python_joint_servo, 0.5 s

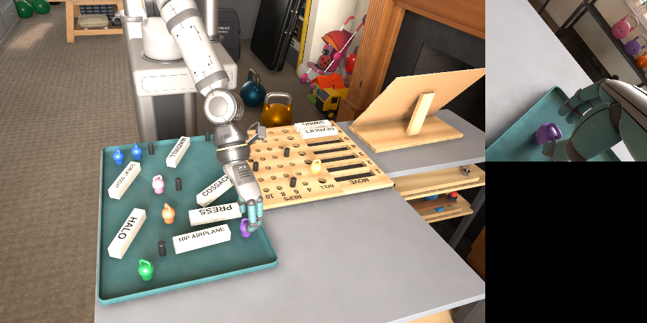R joints 9 61 23 77 111 -14 -126, 641 76 54, 0 0 -100, 99 10 0, 35, tips 12 16 105, 18 64 106, 3 64 105. Torso joints 515. Base. Camera 1096 -95 548, -76 26 -60, 29 96 5
arm.servo_j([0.160, 1.071, 0.396, 1.353, 1.929, -0.251, -2.199])
arm.gripper.move(0.035)
arm.move_thumb(0.012, 0.016, 0.105)
arm.move_index(0.018, 0.064, 0.106)
arm.move_middle(0.003, 0.064, 0.105)
torso.move(0.515)
base.move(0.000, 0.000, 0.000)

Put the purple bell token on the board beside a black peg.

arm.servo_j([0.116, 1.128, 0.333, 1.317, 1.882, -0.204, -2.125])
arm.gripper.move(0.022)
arm.move_thumb(0.012, 0.023, 0.105)
arm.move_index(0.018, 0.056, 0.106)
arm.move_middle(0.003, 0.057, 0.105)
